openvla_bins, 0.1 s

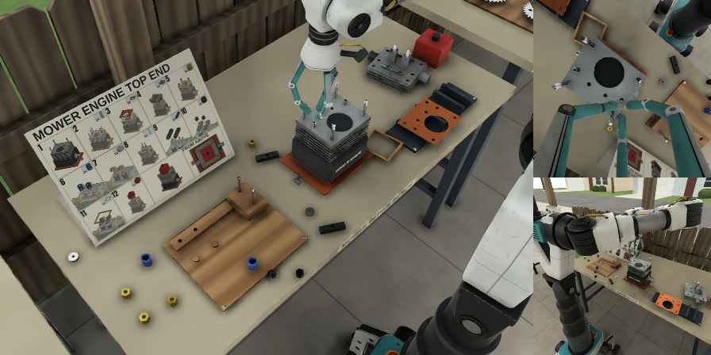R 112 -154 1167, 0 62 78, -65 60 -47, 16, tips 0 -14 199, 13 7 199, -13 7 199. Base. Camera 1024, 0 -62 -79

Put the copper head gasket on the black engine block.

128 127 127 128 128 128 24 128 128 128 128 128 128 128 128 128 128 128 128
